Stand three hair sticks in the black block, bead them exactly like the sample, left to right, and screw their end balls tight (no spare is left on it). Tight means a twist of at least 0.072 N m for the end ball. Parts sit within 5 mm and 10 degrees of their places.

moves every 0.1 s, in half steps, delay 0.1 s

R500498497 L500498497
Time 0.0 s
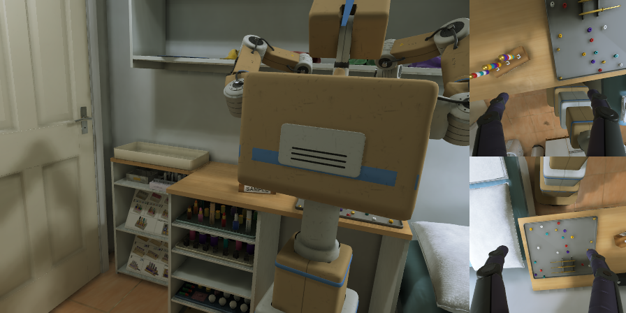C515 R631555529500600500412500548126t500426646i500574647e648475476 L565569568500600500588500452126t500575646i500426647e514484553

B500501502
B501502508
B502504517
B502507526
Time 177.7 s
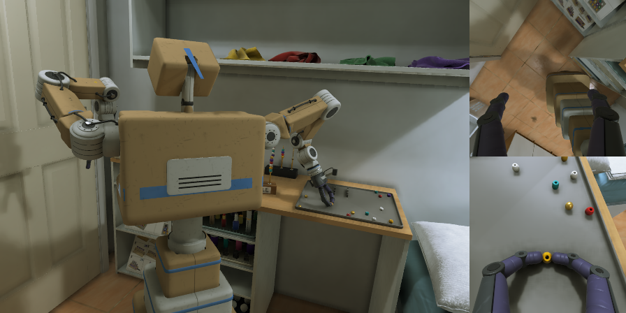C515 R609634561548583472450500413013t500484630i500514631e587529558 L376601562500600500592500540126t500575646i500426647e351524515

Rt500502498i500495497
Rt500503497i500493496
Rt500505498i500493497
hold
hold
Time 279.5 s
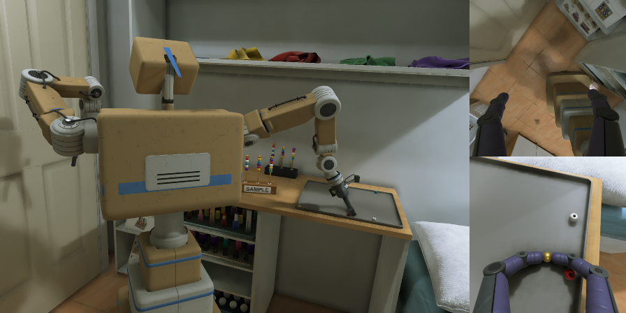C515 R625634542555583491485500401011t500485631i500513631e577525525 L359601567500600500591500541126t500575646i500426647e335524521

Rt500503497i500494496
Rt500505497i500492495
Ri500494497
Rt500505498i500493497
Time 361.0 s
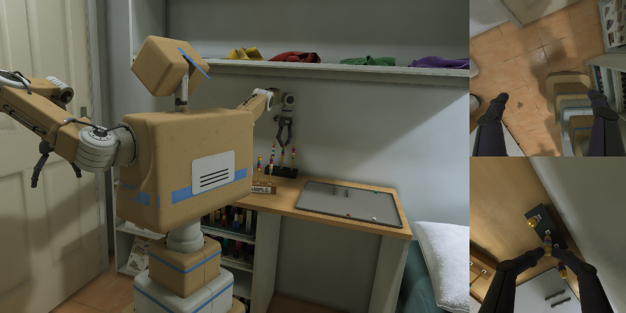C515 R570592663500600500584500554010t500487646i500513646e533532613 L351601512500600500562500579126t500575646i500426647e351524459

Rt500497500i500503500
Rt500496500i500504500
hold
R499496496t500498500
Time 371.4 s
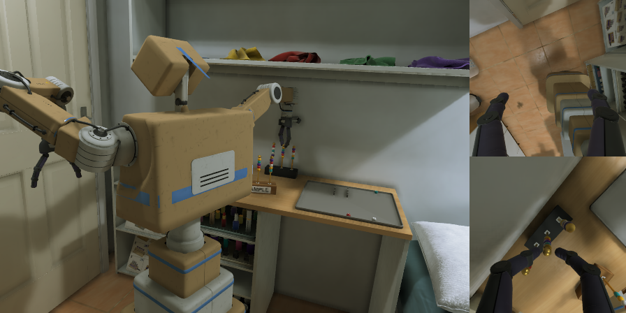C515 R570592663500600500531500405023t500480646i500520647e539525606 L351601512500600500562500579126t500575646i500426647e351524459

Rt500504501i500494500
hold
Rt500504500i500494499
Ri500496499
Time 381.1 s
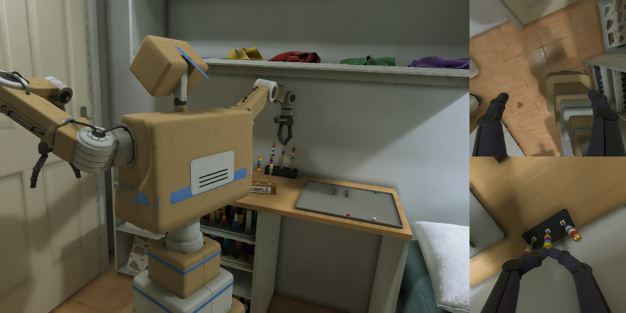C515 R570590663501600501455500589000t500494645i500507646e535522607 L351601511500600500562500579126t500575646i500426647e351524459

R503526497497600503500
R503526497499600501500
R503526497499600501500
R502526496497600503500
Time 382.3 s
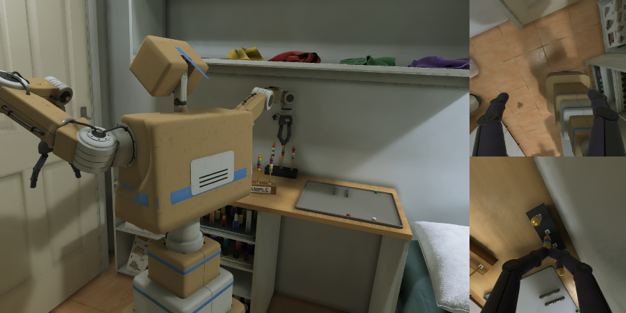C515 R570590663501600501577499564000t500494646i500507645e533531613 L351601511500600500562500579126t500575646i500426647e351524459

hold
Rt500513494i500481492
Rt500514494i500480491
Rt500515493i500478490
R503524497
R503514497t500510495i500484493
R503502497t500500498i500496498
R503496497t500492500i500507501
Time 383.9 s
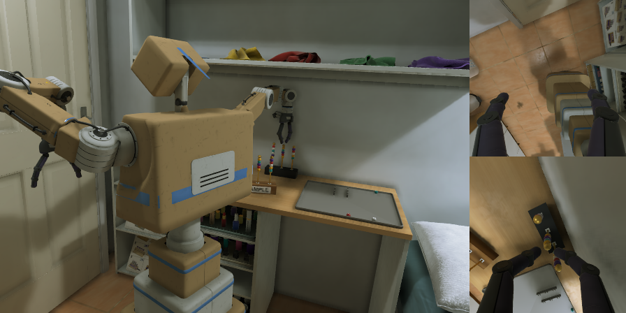C515 R570587663500600499566500575022t500480646i500519647e532529612 L351601512500600500562500579126t500575646i500426647e351524459

R495488497500404500500
R496486498501394501500
R495488497501392501500
R489492499500394500500
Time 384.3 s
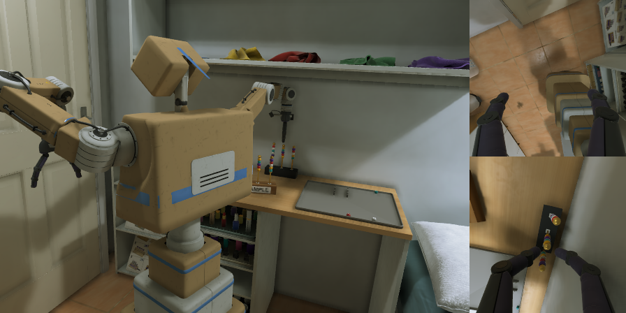C515 R569585663500600500499500600023t500480646i500519647e533523609 L351601512500600500562500579126t500575646i500426647e351524459

R480494505500390500500
R474496507500390500500
R474498507501394501500
R476498506501394501500
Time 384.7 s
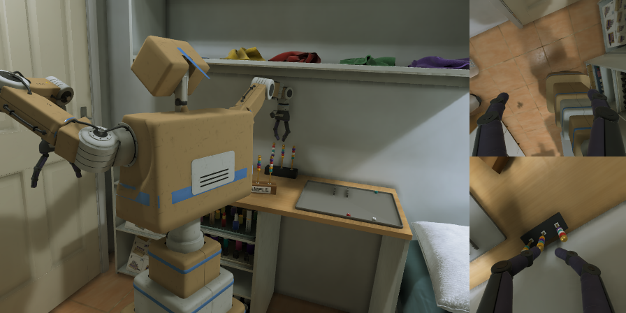C515 R564585665500600499428501569023t500480646i500519647e531518607 L351601512500600500562500579126t500575646i500426647e351524459

R476496506501394501500
R479496503501392501500
R486498502501394501500
R490498501503392500500
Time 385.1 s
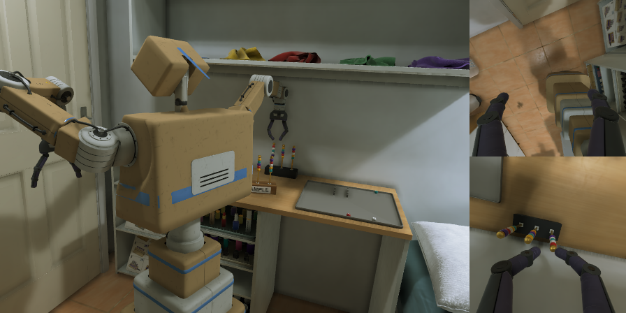C515 R560585667500600500400500497023t500480646i500519647e530516606 L351601512500600500562500579126t500575646i500426647e351524459

R492498500500394500500
R490496501500392500500
R490498501500392500500
R493498498501394501500e511516506
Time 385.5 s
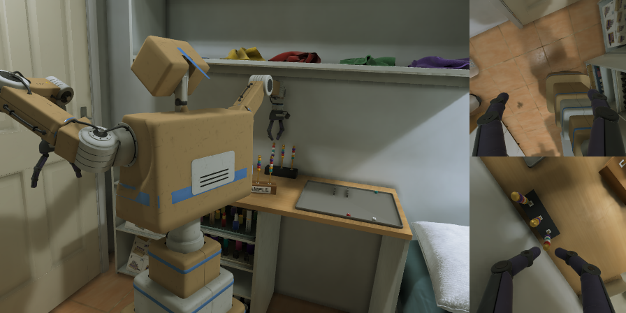C515 R558585667501600500431500428023t500480646i500519647e529516607 L351601512500600500562500579126t500575646i500426647e351524459

R497496497501392501500
R502496496501390501500
R502498496500394500500
R499498496500412500500
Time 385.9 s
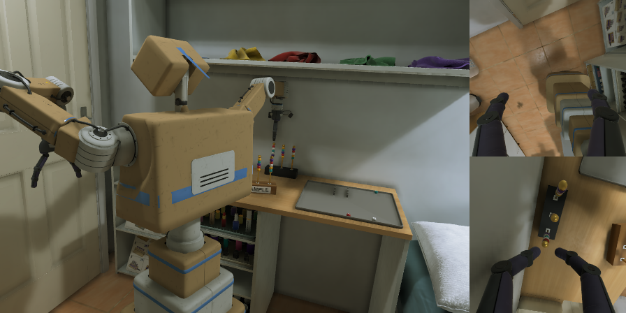C515 R557585668500600500502500400023t500480646i500519647e532520608 L351601512500600500562500579126t500575646i500426647e351524459

R499498496500430500500
R502502496500460503500
R502508496
R500510497
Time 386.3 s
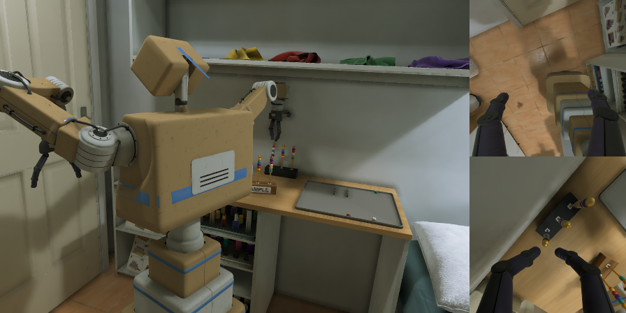C515 R558586667499600500535500406023t500480646i500519647e535523608 L351601512500600500562500579126t500575646i500426647e351524459

R499508496
R499504496
R500502497
hold
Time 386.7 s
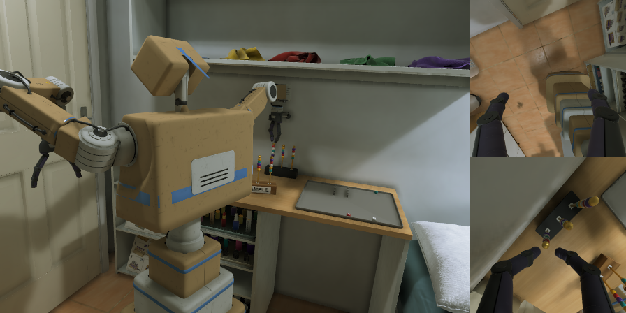C515 R557588668499600500535500406023t500480646i500519647e534523609 L351601512500600500562500579126t500575646i500426647e351524459

hold
hold
R503502500500500497500
R505508503
R505512503
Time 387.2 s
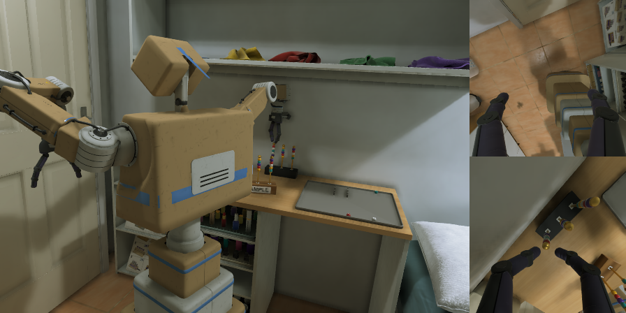C515 R558589668500600500534500406023t500480646i500519647e534524609 L351601512500600500562500579126t500575646i500426647e351524459

R503512500
R501514499
Rt500506500i500495500
R500504497
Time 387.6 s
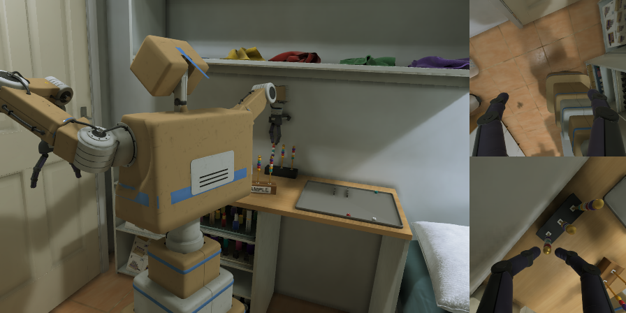C515 R558591669501600502534501406023t500480646i500519647e533525610 L351601512500600500562500579126t500575646i500426647e351524459

Rt500506500i500495500
Rt500503499i500496499
R499502493496502504500t500506498i500491497
R499502493496522504500t500507497i500489496
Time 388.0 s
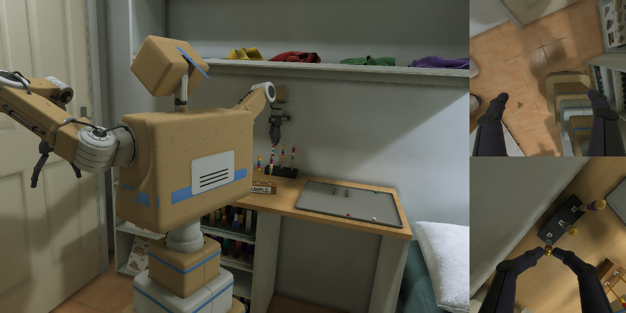C515 R558591669502600503533502406011t500487646i500514647e533525610 L351601512500600500562500579126t500575646i500426647e351524459

R499500493496548504500
R498498491497578503500i500491497
R496498493499600501500i500492497
R498498494500610500500t500505498
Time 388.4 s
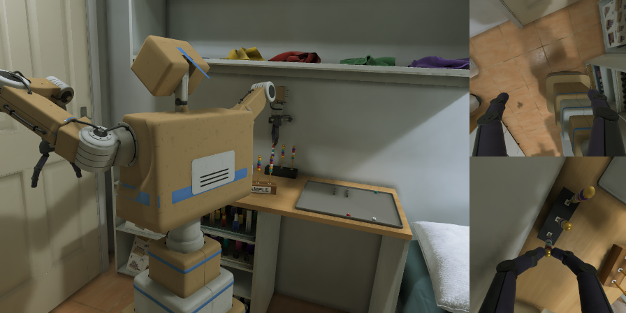C515 R558592669500600500492500400009t500488645i500513646e532522609 L351601512500600500562500579126t500575646i500426647e351524459

R499500496500612500500
R500498494500614500500
R500498494500610500500
R500498494499612499500
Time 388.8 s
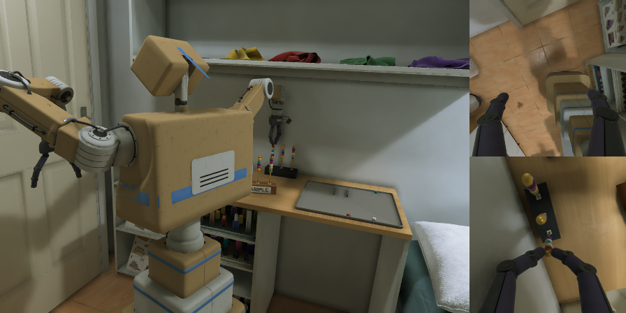C515 R558592668500600500422500437009t500488645i500513646e530519608 L351601512500600500562500579126t500575646i500426647e351524459

R499500496499610499500
R499500496500614500500
R502498496500612500500
R502498496500610500500t500506498i500491497
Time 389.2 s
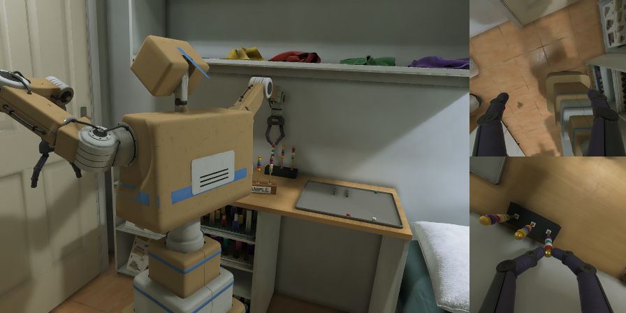C515 R558592668500600500401500513009t500488645i500513646e530518608 L351601512500600500562500579126t500575646i500426647e351524459

R499500496499612499500
R499500496499614499500
R500500494500612500500
R502500496500610500500e498508504
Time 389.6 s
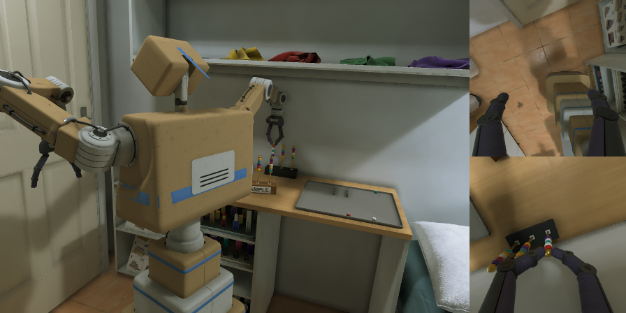C515 R558592668499600499441500581008t500488645i500513646e530520609 L351601512500600500562500579126t500575646i500426647e351524459

R500500494500610500500
R500500494500612500500
R502500496500614500500
R502500496499610499500
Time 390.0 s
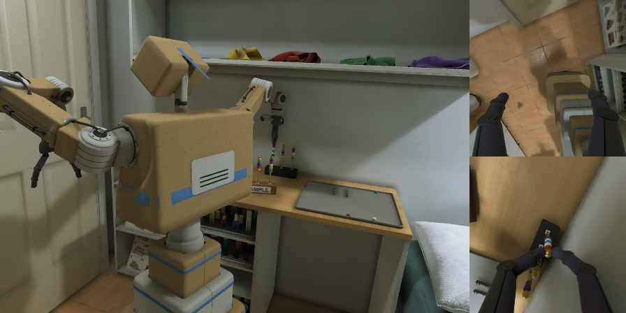C515 R557592668499600500518500598008t500488645i500513646e529522610 L351601512500600500562500579126t500575646i500426647e351524459

R502500496499608499500t500504499i500491497
R502500496500594500500e490536522
R502500496500572500500t500503499i500494498
R500500497500538500500t500502499i500498499e488526516
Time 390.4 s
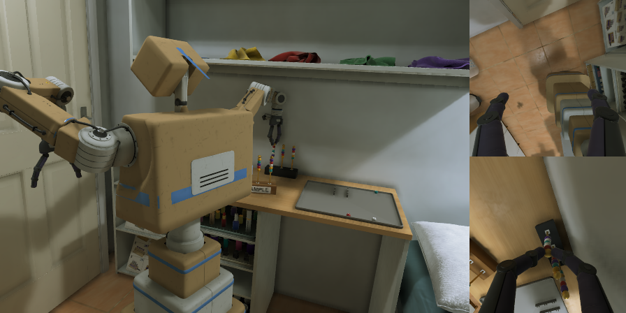C515 R558592668499600501577500563009t500488646i500513646e528528614 L351601512500600500562500579126t500575646i500426647e351524459

R502500496500514500500t500499500i500501500
Rt500497500i500503500
Rt500495500i500505500
hold
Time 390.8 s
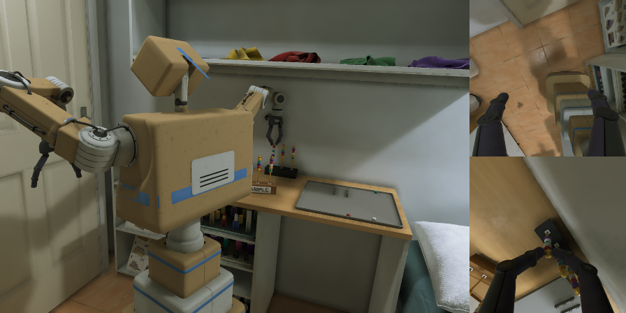C515 R558592668499600500584500554014t500485646i500515646e527530615 L351601512500600500562500579126t500575646i500426647e351524459

Rt500497500
Rt500498500
R499494496500496500500t500498500
R499494496500476500500
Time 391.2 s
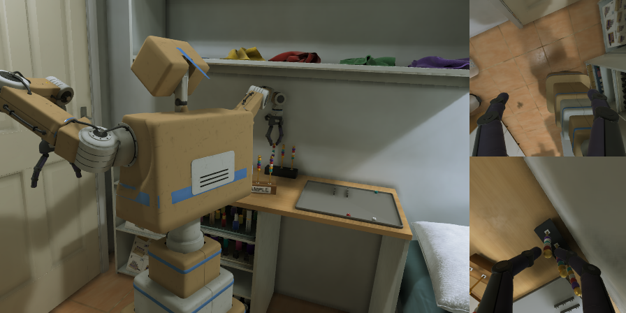C515 R558592668499600500584501555021t500481646i500519646e527529615 L351601512500600500562500579126t500575646i500426647e351524459

R500494497501450499500
R500496497501420499500
R502496496500400500500
R499496496500392500500
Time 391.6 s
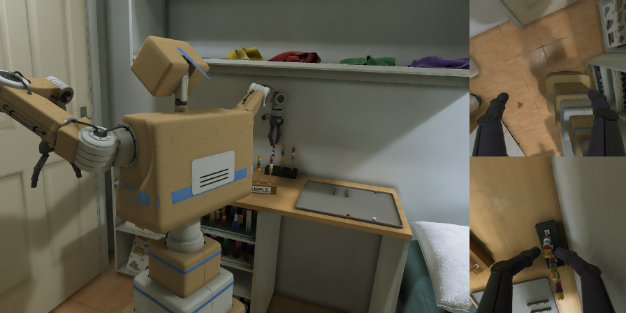C515 R558592668500600500545500589022t500480646i500519646e528526613 L351601512500600500562500579126t500575646i500426647e351524459

R499496496500388500500
R499496496500388500500
R500496497500390500500
R500496497501390501500
